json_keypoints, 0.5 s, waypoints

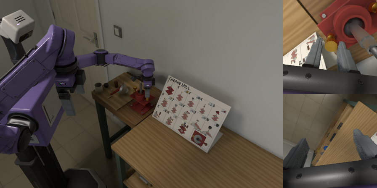R 354 -233 601, 0 0 -100, 0 100 0, 94. L 565 323 162, 0 0 -100, -6 100 0, 33. Base. Camera 606 -742 1085, -6 75 -66, 100 7 -1
{"right": {"points": [353.5, -233.3, 721.1, 354.0, -290.2, 601.0, 353.7, -176.2, 601.1]}, "left": {"points": [564.7, 322.7, 282.5, 563.3, 349.4, 162.5, 566.3, 296.7, 162.4]}, "base": [0.0, 0.0, 0.000]}

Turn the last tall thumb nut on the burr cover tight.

{"right": {"points": [353.6, -233.3, 720.9, 354.1, -290.1, 600.8, 353.7, -176.1, 601.0]}, "left": {"points": [564.2, 325.5, 281.7, 556.3, 350.8, 161.7, 571.9, 300.4, 161.7]}}
